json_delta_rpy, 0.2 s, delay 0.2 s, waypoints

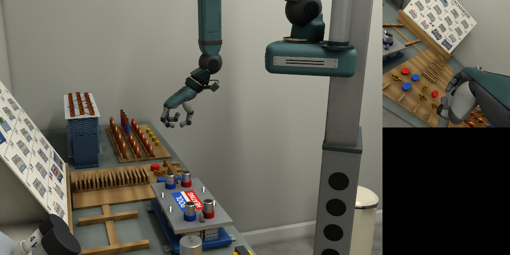R 405 243 145, 0 0 -100, 84 55 0, 7, tips 17 31 106, 18 62 108, 6 44 74. Base. Camera -94 1444 526, 34 -90 -28, -94 -35 0

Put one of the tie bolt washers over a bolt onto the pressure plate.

{"arm": {"position": {"x": -13.7, "y": 12.5, "z": -30.8}, "rotation": {"roll": 0.1, "pitch": 0.0, "yaw": 0.2}, "thumb": {"thumb_x": -0.1, "thumb_y": -1.1, "thumb_z": -0.4}, "index": {"index_x": -0.1, "index_y": -0.5, "index_z": -0.6}, "middle": {"middle_x": -0.3, "middle_y": 0.0, "middle_z": 0.5}}}
